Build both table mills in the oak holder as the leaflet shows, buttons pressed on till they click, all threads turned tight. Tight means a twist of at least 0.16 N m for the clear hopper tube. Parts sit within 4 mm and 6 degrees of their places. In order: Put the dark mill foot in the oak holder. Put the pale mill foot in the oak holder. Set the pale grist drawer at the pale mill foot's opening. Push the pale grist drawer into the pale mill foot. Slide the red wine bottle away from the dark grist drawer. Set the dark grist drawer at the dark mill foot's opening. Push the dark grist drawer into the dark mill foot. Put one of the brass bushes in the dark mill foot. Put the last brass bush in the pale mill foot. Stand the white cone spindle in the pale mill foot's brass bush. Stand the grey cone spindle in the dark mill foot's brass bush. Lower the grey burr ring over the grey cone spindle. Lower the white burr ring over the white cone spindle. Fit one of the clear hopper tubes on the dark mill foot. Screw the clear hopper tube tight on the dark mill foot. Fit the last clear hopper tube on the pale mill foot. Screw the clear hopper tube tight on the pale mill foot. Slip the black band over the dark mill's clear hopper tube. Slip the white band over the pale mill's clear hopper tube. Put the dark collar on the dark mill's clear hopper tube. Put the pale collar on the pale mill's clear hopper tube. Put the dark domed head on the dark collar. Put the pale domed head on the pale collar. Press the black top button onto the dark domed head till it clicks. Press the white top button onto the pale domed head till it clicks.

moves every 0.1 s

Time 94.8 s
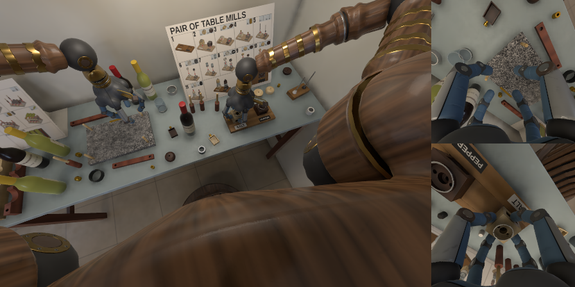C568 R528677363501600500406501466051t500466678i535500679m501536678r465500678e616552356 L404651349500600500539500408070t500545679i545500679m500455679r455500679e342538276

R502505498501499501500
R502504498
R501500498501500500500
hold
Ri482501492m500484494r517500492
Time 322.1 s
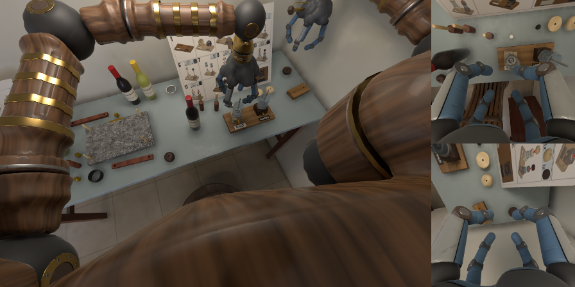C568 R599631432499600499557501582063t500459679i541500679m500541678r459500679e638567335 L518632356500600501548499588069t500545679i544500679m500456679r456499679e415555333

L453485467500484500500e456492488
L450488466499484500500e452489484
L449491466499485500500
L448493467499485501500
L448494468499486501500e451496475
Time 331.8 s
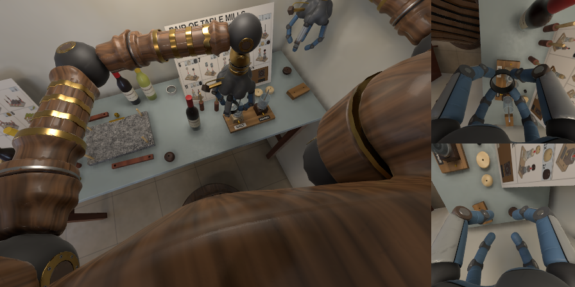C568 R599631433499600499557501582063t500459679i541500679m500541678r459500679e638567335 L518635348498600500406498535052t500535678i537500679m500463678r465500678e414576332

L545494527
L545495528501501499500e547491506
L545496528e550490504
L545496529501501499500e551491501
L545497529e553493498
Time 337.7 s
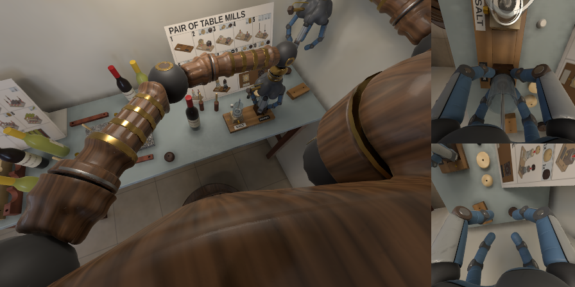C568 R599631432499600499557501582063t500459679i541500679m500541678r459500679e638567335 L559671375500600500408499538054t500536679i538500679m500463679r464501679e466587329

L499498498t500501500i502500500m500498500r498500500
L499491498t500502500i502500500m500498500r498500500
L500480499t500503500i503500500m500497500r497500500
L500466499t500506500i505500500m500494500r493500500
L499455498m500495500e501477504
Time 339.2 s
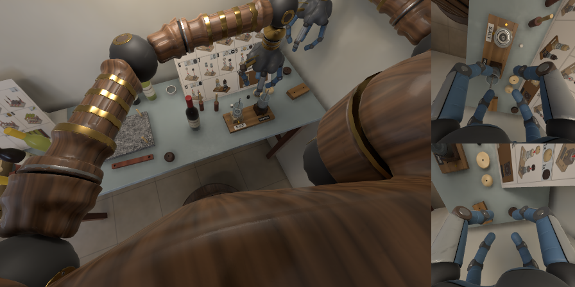C568 R599631432499600499557501582063t500459679i541500679m500541678r459500679e637567335 L545636376501600501401501516068t500544679i544500679m500456679r456501679e447573334

L445496503499486499500
L445498503499487499500
L445500502499488500500e455507496
L445500502499488500500e456505494
L445501502499488500500e457505492
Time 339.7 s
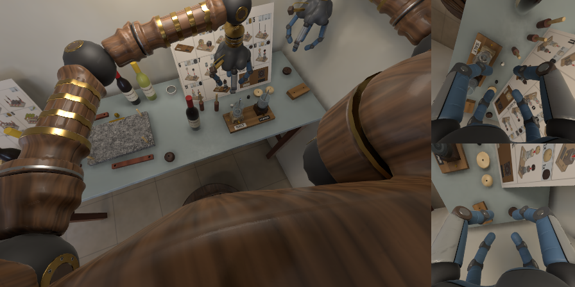C568 R599631432499600499557501582063t500459679i541500679m500541678r459500679e638567335 L516636378503600501400503491068t500544679i544500679m500456679r456501679e419576333

L445502502499488500500e458505490
L445502502499489500500
L445502502499489499500
L445503503499489499500
L445504503499489500500e463504483
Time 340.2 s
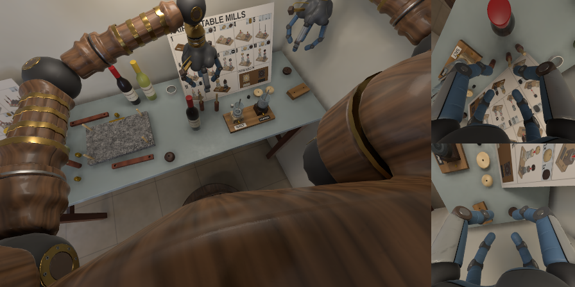C568 R600631432499600499557501582063t500459679i541500679m500541678r459500679e638567335 L483637380505600501406505467068t500544679i544500679m500456679r456501679e394580325

L446505503499488500500e466502483
L446504504499488500500
L446506505499488500500
L446507506499488500500
L447508508499488500500e476504482
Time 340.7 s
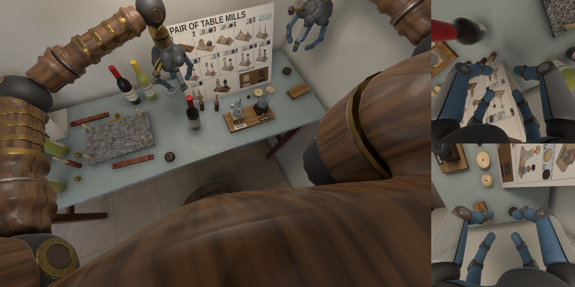C568 R600631433499600499557501582063t500459679i541500679m500541678r459500679e638567335 L457641383505600501414505448068t500544679i544500679m500456679r456501679e375584313

L449510510499487500500e481503485
L454513514499487500500e488506489
L461517518499487500500e496507495
L472520523499487500500e506507503
L483524528499487500500e516507511
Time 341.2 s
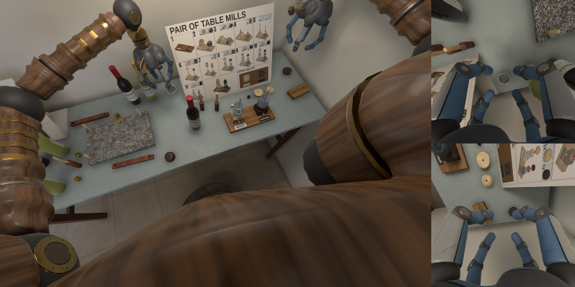C568 R600631433499600499557501582063t500459679i541500679m500541678r459500679e639567335 L434649393506600499430504429068t500544679i544500679m500456679r456501679e369587308

L493531532499487501500e526508518
L499536534499488501500e533509521
L503539529499488500500
L504537522499489500500
L504530512500493501500
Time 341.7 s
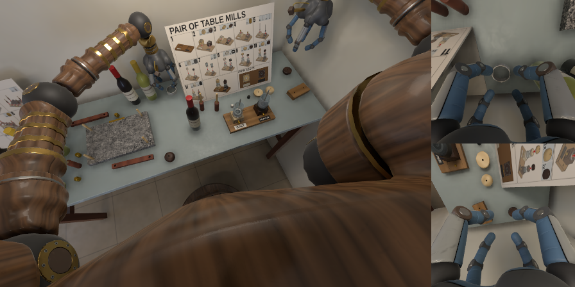C568 R600631432499600499557501582063t500459679i541500679m500541678r459500679e638567335 L433671410507600495449499414068t500544679i544500679m500456679r456501679e384593316

L503520504501497501500
L502510500
hold
hold
L500499498501500500500
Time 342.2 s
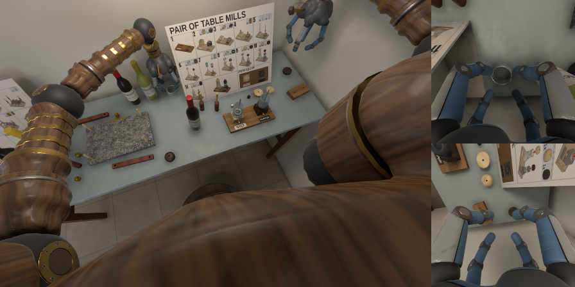C568 R600631432499600499557501582063t500459679i541500679m500541678r459500679e639567335 L434675411506600496451500413068t500544679i544500679m500456679r456501679e387595317

hold
hold
hold
L501510499
L503520499
L504521499e512507504
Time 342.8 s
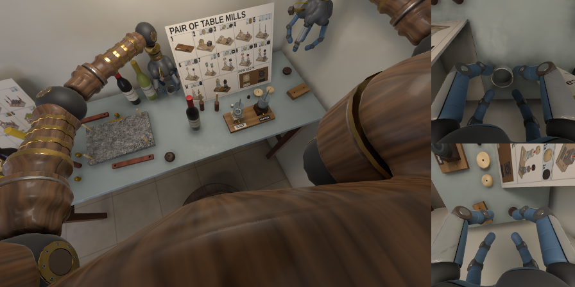C568 R600631432499600499557501582063t500459679i541500679m500541678r459500679e639567335 L434678411507600497451500413068t500544679i544500679m500456679r456501679e389598317

L502516499
L501509498
hold
hold
hold
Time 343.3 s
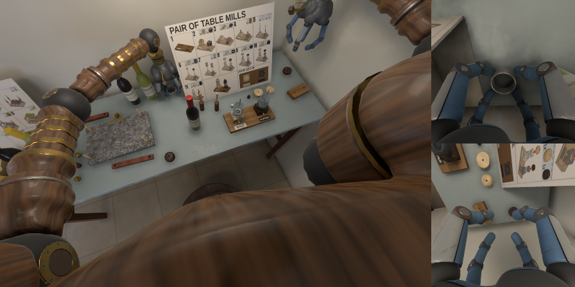C568 R600631432499600499557501582063t500459679i541500679m500541678r459500679e639567335 L435684411507600497451500413068t500544679i544500679m500456679r456501679e390599317

hold
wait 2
Lt500495500i495500500m500505500r506499500
hold
Lt500495500m500505500
Lt500495500i495500500m500505500r506500500
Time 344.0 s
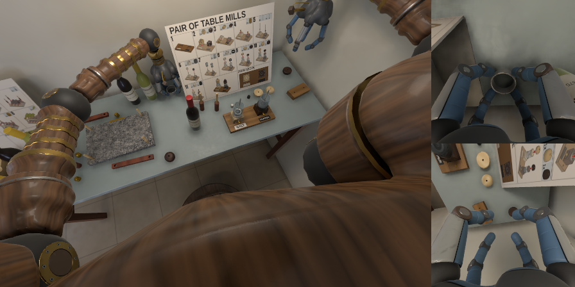C568 R600631432499600499557501582063t500459679i541500679m500541678r459500679e639567335 L435684411507600497451500413058t500539679i539500679m500461679r461500679e390599317

Lt500495500i495500500m500505500r506500500
Lt500495500i495500500m500505500r506500500
Lt500499499i498500499m500502499r503500498
Lt500496498i493500497m500507497r507500496
Lt500493496i489500495m500511495r512500494
Lt500492497i488500495m500512495r513500495
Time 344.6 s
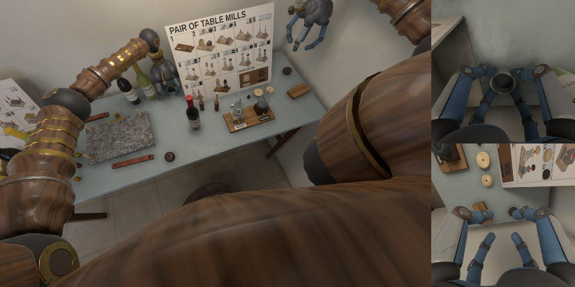C568 R600631432499600499557501582063t500459679i541500679m500541678r459500679e639567335 L435684411507600497451500413053t500536679i537500679m500464679r464500679e390599317

hold
hold
L498489499
L496477499
L493464499
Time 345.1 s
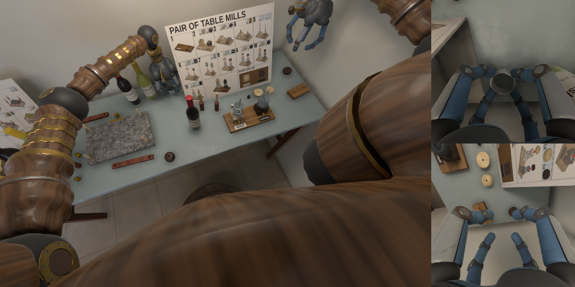C568 R600631432499600499557501582063t500459679i541500679m500541678r459500679e639567335 L434679411506600497451501413052t500536678i536500678m500464678r465500679e388597317

L492457497e492479503
L493457496500499500500e492479502
L495463492e492484500
L498468483500499499500e486490495
L502469474500498499500e481493490
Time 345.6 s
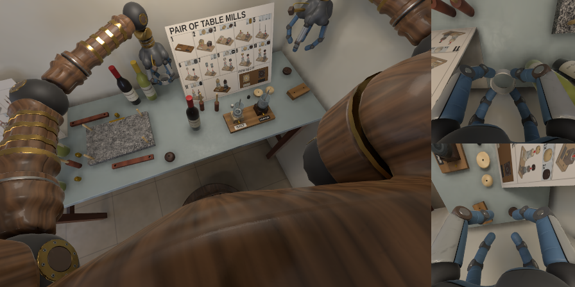C568 R600631432499600499557501582063t500459679i541500679m500541678r459500679e638567335 L432659407507600498452501412052t500536678i536500678m500464678r465500679e380589315

L507469465500498499500e480496488
L514469460e482496488
L521473462499499499500e490497493
L528478468e499497500
L538482475
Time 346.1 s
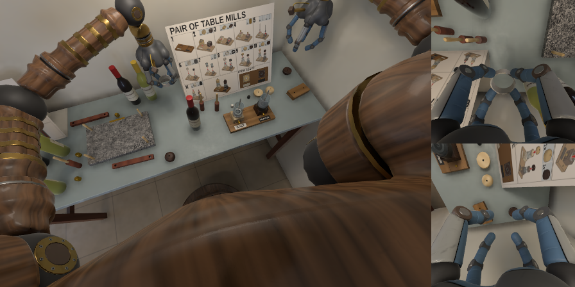C568 R600631433499600499557501582063t500459679i541500679m500541678r459500679e639567335 L441644389508600499454503411052t500536678i536500678m500464678r465500679e370586309

L546484481
L551487485499501499500
L551489488e529495521
L551490489499501500500e532493522
L552491489e534495521
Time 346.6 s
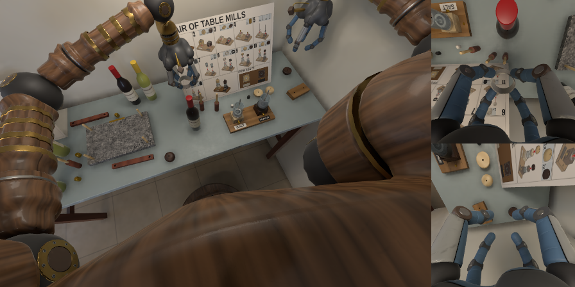C568 R600631433499600499557501582063t500459679i541500679m500541678r459500679e638567335 L465637382508600498454502411052t500536678i536500678m500464678r465500679e382584318

L552493488e536497520
L552493487500501500500e536497518
L551494485e537497517
L551495483e537498515
L550496481500501499500e537499513
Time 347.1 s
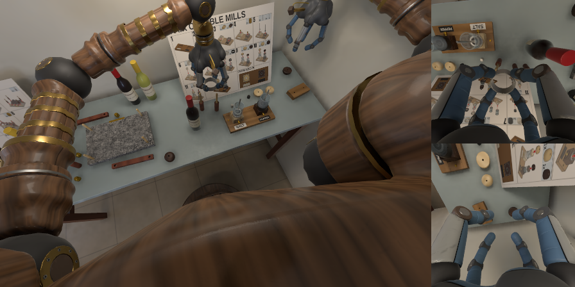C568 R600631432499600499557501582063t500459679i541500679m500541678r459500679e638567335 L497634374507600497452501412052t500536678i536500678m500464678r465500679e401582327

L550497480e539499512
L549497479r511501496e539497511
L546497479499500500500
L538497482
L529499486
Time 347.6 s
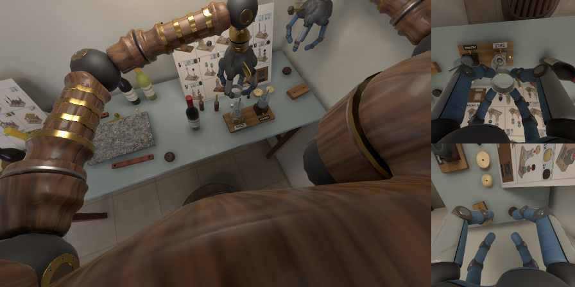C568 R599631432499600499557501582063t500459679i541500679m500541678r459500679e638567335 L522633364506600496452500412052t500536678i536500678m500464678r465500679e421581332

L515507492
L505517496
L500523498
L499522498
L499513499
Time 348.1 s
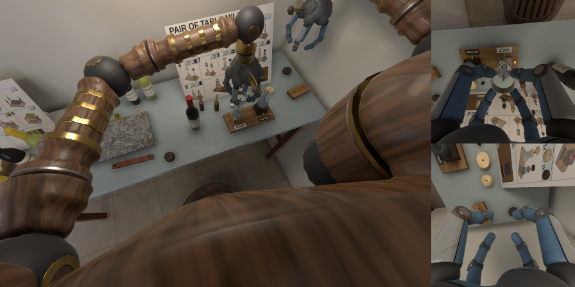C568 R599631433499600499557501582063t500459679i541500679m500541678r459500679e638567335 L527642362506600496452500412052t500536678i536500678m500464678r465500679e424586332

hold
hold
L499499498
hold
hold
hold
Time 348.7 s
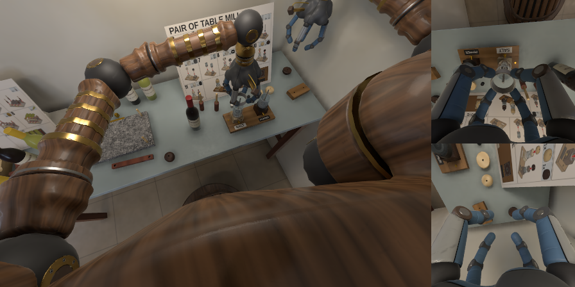C568 R599631432499600499557501582063t500459679i541500679m500541678r459500679e638567335 L527643363507600496452500412052t500536678i536500678m500464678r465500679e424587332

hold
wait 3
L500508498e502501500
L500517498
L499519498
L499516498
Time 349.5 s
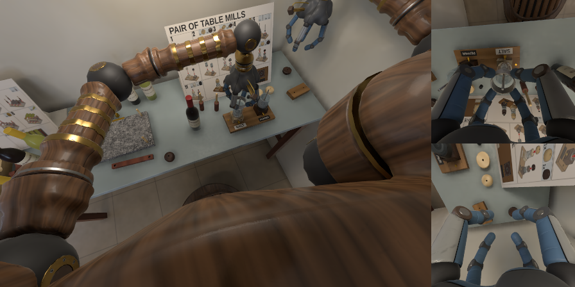C568 R599631432499600499557501582063t500459679i541500679m500541678r459500679e638567335 L527650362507600496452500412052t500536678i536500678m500464678r465500679e424589331

L499512499
L500509499
L500504498
Lt500492497i489501496m500510496r511500496
hold
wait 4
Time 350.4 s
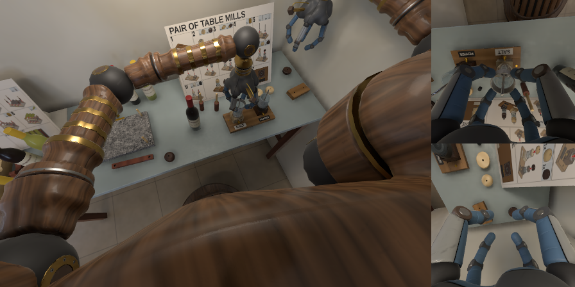C568 R599631432499600499557501582063t500459679i541500679m500541678r459500679e638567335 L527653362507600496452500412052t500536678i536500678m500464678r464500679e424592330

L499510499
L499522499
L499530498e503513496
L499532498e503512496
L500527498
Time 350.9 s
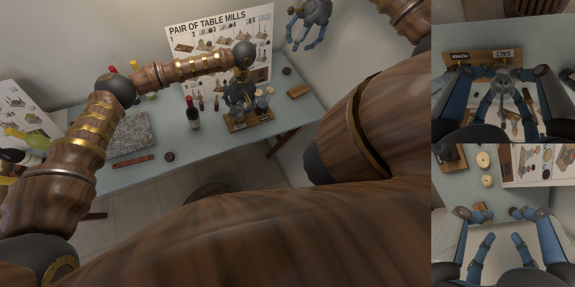C568 R599631433499600499557501582063t500459679i541500679m500541678r459500679e638567335 L527666362506600496452500412052t500536678i536500678m500464678r464500679e424597329

L500519499
L499510499
L499502498
hold
hold
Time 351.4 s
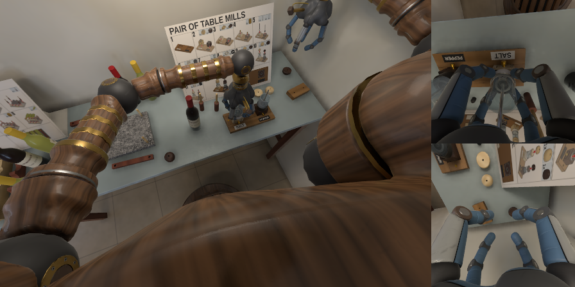C568 R599631433499600499557501582063t500459679i541500679m500541678r459500679e638567335 L527671362507600496452500412052t500536678i536500678m500464678r465500679e424600328

hold
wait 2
R502507502500499500500t500498500i502500500m500502500r498500500 Lt500496498i494500498m500505498r506500498
R505518506500497500500 L500500499t500499500i499500500m500501500r501500500
R508529511501496499500 L500500499t500501500i501500500m500499500r499500500
R511536515501495499500 L500498499t500502500i502500500m500498500r498500500
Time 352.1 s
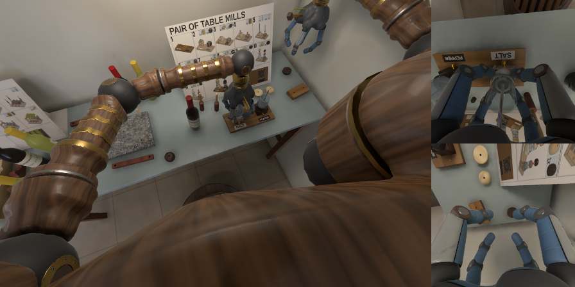C568 R601637435499600499555501584066t500457679i543500679m500543678r457500679e636571337 L527671363507600496452500412053t500536679i537500679m500463678r464500679e425600328

R511541516501494500500e486520513 L499491499t500502500i502500500m500498500r498500500
R512542516501494500500e485518513 L499481499t500503500i503500500m500497500r497500500
R512542516501494499500e483520512 L499466498t500506500i506500500m500495500r493500500
R511541515502493499500e482521513 L500455498i505500500m500495500r494500500
R509539512502494499500e482520513 L499448499
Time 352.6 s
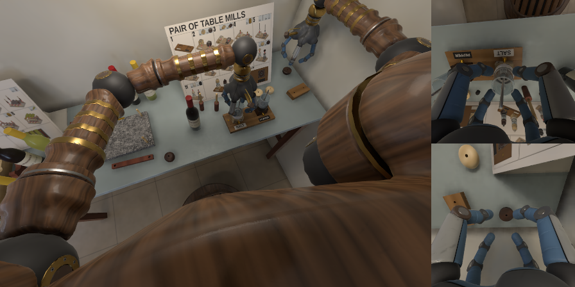C568 R608662445499600499544501590067t500457679i543500679m500543679r457500679e629581343 L527657362507600497452500412065t500543679i543500679m500458679r457500679e424594329

R507534509502495499500e484517510 L499448499
R503526504 L499455498
R501517500501499499500 L496464498
R499508499 L486472498500501501500e495484503
R499501499 L475476497e485485501
